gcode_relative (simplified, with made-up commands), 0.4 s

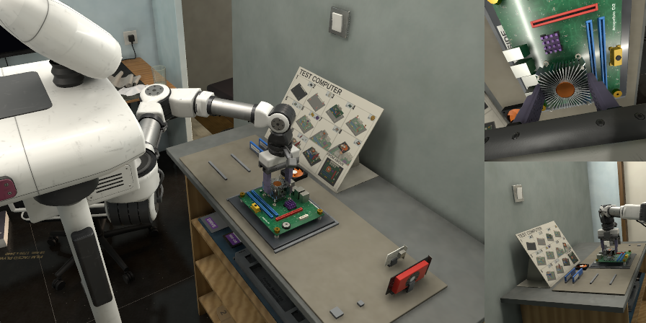R 677 48 84, 0 1 -100, -100 -1 0, 63. Base. Camera 84 -765 827, 42 72 -55, 86 -50 0

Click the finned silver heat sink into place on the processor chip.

G91 G1 X-0.5 Y-0.6 Z-7.7 A-0.5 B-0.1 C-0.5 S53.3
